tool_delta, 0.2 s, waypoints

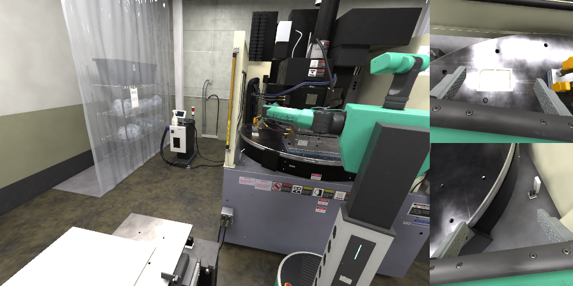R 1246 434 1113, 18 69 70, 94 8 -32, 110. L 439 399 1659, -60 77 20, 32 1 95, 108. Base. Camera 1544, 2 35 94, 100 -5 0

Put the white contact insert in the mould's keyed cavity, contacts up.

R500500500500500500500 L479499524508500491501 B500500500
